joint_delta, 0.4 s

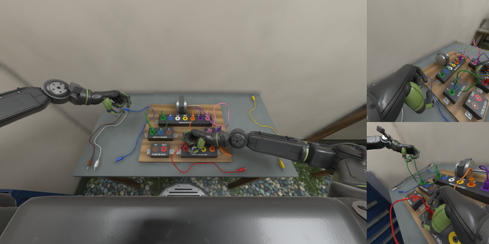R joints 44 53 -84 118 92 -16 22, 305 -5 64, -43 71 -56, 85 53 2, 8, tips 18 30 106, 18 64 108, 6 43 74, -10 40 66, -21 39 59. L joints 90 76 -106 103 131 -40 -11, 440 251 154, -25 -53 -81, -91 42 0, 12, tips 17 -28 107, 17 -66 108, 6 -44 74, -10 -40 66, -22 -39 60. Torso joints 429. Base. Head 0 56. Camera 93 1 586, 56 0 -83, 0 -100 0

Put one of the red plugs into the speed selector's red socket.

R545500503558271415736499t500500500i500499500m500500500r500500500l500500500 L500500500500500500500501t500500500i500500500m500500500r500500499l501500499 B500500500 E500499
